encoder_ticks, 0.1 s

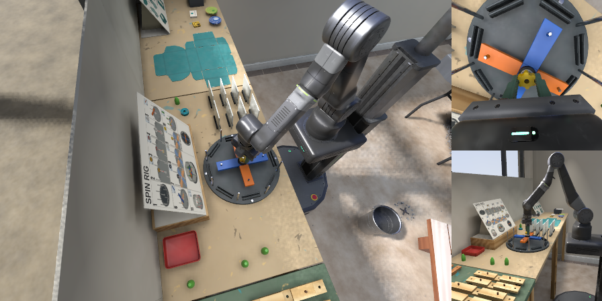R joints -15 36 103 -1 41 169, 477 45 99, 0 -1 -100, -45 89 -1, 35. Torso joints 522. Base. Camera 692 405 917, -17 -45 -88, -95 31 2
1872,2462,3219,2038,2511,3973,35,522,0,0,2048

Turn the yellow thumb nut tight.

1871,2463,3218,2039,2511,3969,47,522,0,0,2048
